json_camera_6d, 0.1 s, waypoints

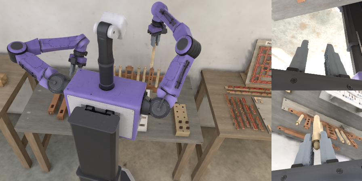R 114 -283 1332, -7 71 70, -85 33 -42, 17. L -374 -94 1344, -29 91 30, 88 38 -30, 34. Base. Camera 1276, 7 -72 -69
{"right": {"position": [0.114, -0.283, 1.332], "rotation": [0.524, 0.621, -0.582, -0.849, 0.325, -0.417], "gripper": 0.017}, "left": {"position": [-0.374, -0.094, 1.344], "rotation": [0.387, -0.179, 0.904, 0.877, 0.375, -0.301], "gripper": 0.034}, "base": [0.000, 0.000, 0.000]}

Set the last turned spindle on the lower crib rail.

{"right": {"position": [0.115, -0.284, 1.334], "rotation": [0.520, 0.612, -0.596, -0.851, 0.319, -0.416], "gripper": 0.000}, "left": {"position": [-0.373, -0.095, 1.347], "rotation": [0.390, -0.176, 0.904, 0.876, 0.372, -0.306], "gripper": 0.034}, "base": [0.033, 0.001, 0.094]}
